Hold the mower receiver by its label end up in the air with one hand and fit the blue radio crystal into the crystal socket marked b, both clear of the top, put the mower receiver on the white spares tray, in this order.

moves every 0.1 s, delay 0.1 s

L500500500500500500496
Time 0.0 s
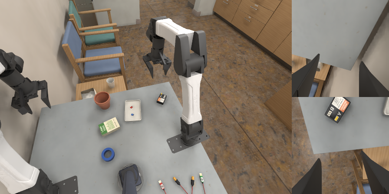C553 R519634388501600497407500463075 L381635333501600498407501463075

R504499501502499502500 L510501502501502500500
R509496502504496506500 L525501505503505500492
R516493502506493510500 L540500508505508499500
R523489502507491512500 L551497512508510499495
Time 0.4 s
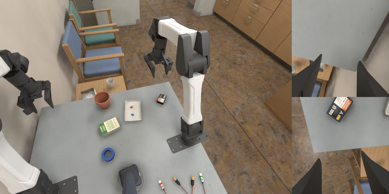C553 R521633389496600500409496460075 L387635334502600500405501467067

R523487500506490510500 L556496514509511499500
R516486496503491506500 L557495515509510500496
R508489494501494503500 L557495514510510500500
R504494496500497501500 L557495513510509499500
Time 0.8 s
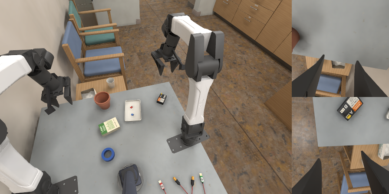C553 R528629389484599505415489449075 L406634340503599510402505481058

L558495512510509499500
L558496512510508500500
L559497511509508500500
L559498510509507500500
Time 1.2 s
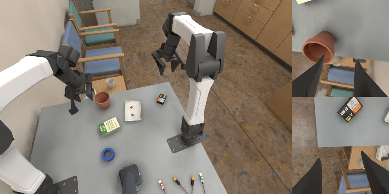C553 R529628388484599504416489447075 L432633346506597525400508496058

L559499510510507500500
L560502509510507500500
L559504508509507500500
L558505507508506500500
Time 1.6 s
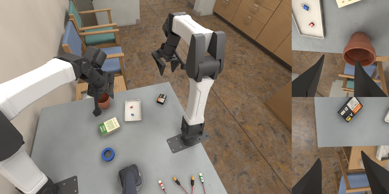C553 R529628388484599505416489447075 L455633350510592537401508507058

L559506507508506500500
L560508506509507500500
L559510505509507499500
L559511505509507499500
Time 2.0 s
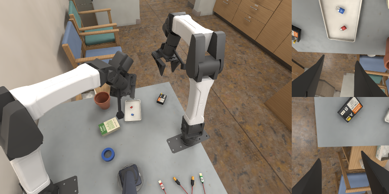C553 R529628388484599505416489447075 L478635352514588546402507517058

L558512505509507500500
L558514504509507500500
L558517504509508500500
L557520506510510500500
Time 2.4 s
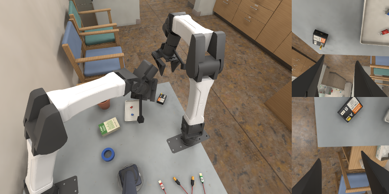C553 R529628388484599505416489447075 L498639354519582554404505526058

L547520507510510500500
L532517508508509500500
L518510505506507500500
L509504503
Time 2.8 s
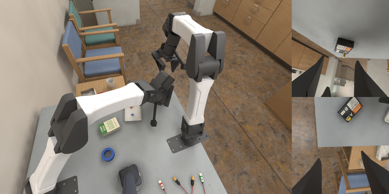C553 R529628388484599505416489447075 L517647357527574561408501539058

hold
hold
L500505503500500501500
L497514514499501503500
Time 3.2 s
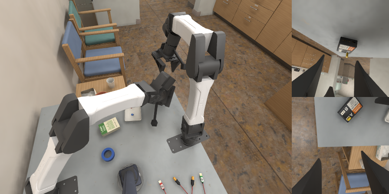C553 R529628388484599505416489447075 L518647357528573562409501541058

L496523524498502505500
L498528528498501504500
L502528525
L504520517
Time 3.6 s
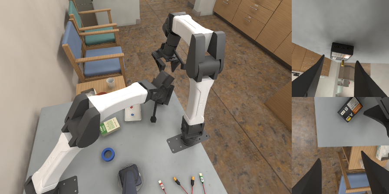C553 R529628388484599505416489447075 L518655366526575560409497542058

L504513510500500501490
L502507505
L499504504
L500503500500500500500
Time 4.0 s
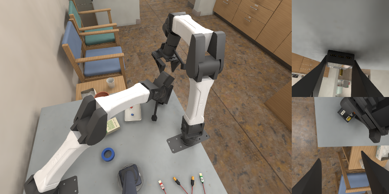C553 R529628388484599505416489447075 L519659370525576560409497542048

L500503500500500500460
L498503502500500500460
L498503500500500501490
L499503499499500501490
L497503501499500501490
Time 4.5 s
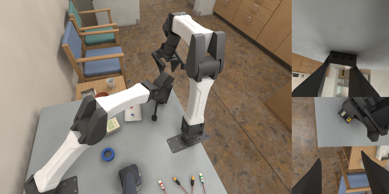C553 R529628388484599505416489447075 L520659369526575561410497543039

hold
L499502500500500500500
hold
L499503499
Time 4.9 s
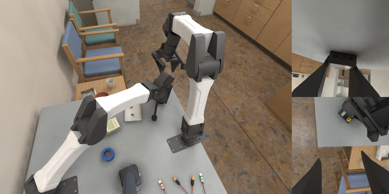C553 R529628388484599505416489447075 L519659370526575561409497542039

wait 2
L494491490498500501500
L489479479498501502500
L483467469497501502500
R498499498500499500487 L483460461498501501500
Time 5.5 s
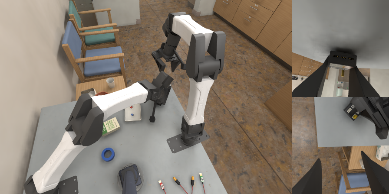C553 R529628388484599505416489447075 L516656365525577558410496543039

R491504491500495499500 L482459456498500500500
R482510482500490497487 L479464453498500500500
R472517472500486495500 L475471453497499500500
R465521467500484495487 L470477453497499500500
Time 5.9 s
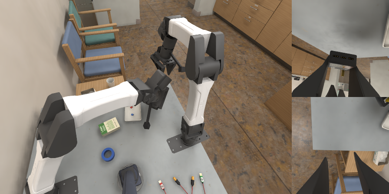C553 R524630383486599503421491439050 L509641348525579556410498544039

R463522464500484495500 L467481453496498499500
R463521464500485495487 L464483453496498498500
R463518463500486495500 L463485454495497497500
R462516461500487495500 L463487455495496496500
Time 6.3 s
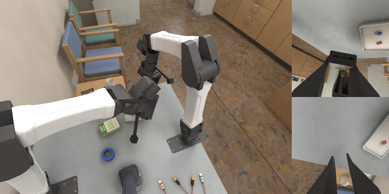C553 R509639369492600500435495424024 L496634329526581552409502542039

R461513460501487496500 L470488462496497495500
R461512460500487496500 L479490471497498496500
R461512461500488496500 L489494484
R463513462500488496500 L496498493499499499500
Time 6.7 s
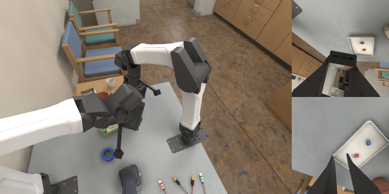C553 R492644353497600500450498413024 L486630316529582549408509539039

R471514471500489498500
R481515481500490499500
R490510491
hold
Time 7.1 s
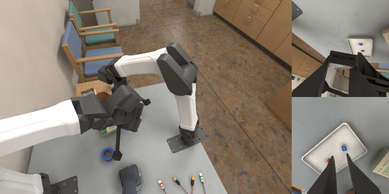C553 R482649343499600500463499407024 L485630315529582549408509538039

hold
hold
R500512497503498499500
R500522495505497500500
R501523495
